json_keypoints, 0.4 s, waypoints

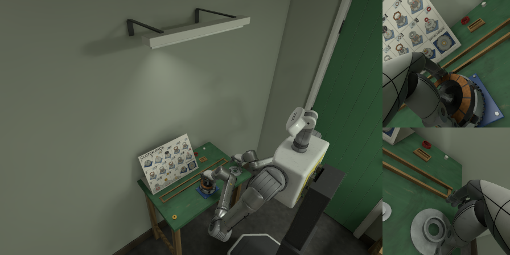R 471 -178 54, 2 0 -100, 95 -30 1, 104, tips 9 -10 133, 24 112 135, 6 112 135, -11 113 131. L 512 101 75, 3 5 -100, -100 7 -3, 99, tips 9 6 134, 26 -109 136, 7 -109 136, -11 -47 60. Camera -149 935 1377, 56 -56 -61, -71 -70 -1
{"right": {"points": [469.7, -178.2, 174.2, 412.5, -159.5, 53.4, 530.5, -196.4, 55.1], "thumb": [8.8, -9.9, 132.8], "index": [24.5, 112.1, 135.0], "middle": [6.4, 112.4, 135.3], "ring": [-10.8, 113.5, 131.3]}, "left": {"points": [507.6, 94.8, 194.6, 452.4, 104.6, 73.0, 571.1, 96.6, 76.7], "thumb": [9.3, 6.1, 133.7], "index": [25.7, -109.0, 136.0], "middle": [7.5, -109.2, 135.5], "ring": [-10.8, -46.9, 60.2]}}

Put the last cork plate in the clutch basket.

{"right": {"points": [469.8, -178.0, 174.3, 412.6, -159.4, 53.4, 530.7, -196.2, 55.2], "thumb": [9.2, -9.9, 132.8], "index": [24.4, 111.7, 134.7], "middle": [6.4, 112.1, 135.3], "ring": [-10.8, 113.6, 131.3]}, "left": {"points": [508.7, 97.9, 191.5, 452.8, 104.4, 69.8, 571.9, 95.9, 73.4], "thumb": [9.3, 6.6, 134.5], "middle": [7.5, -110.1, 135.5], "ring": [-10.8, -46.2, 60.5]}}
